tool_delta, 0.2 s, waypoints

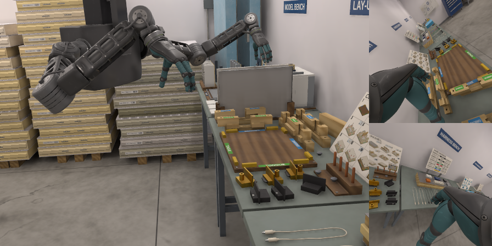R -36 221 1103, 0 100 0, 81 0 -58, 96, tips 15 -12 123, 21 106 124, 4 106 125, -13 107 122. L 394 281 1980, 12 99 4, -24 -1 97, 96, tips 15 12 123, 21 -106 124, 4 -106 125, -13 -107 122. Base. Camera 657, -2 30 95, 100 6 0

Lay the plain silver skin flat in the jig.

R500500500500500500500 L492547504503491509500 B500500500
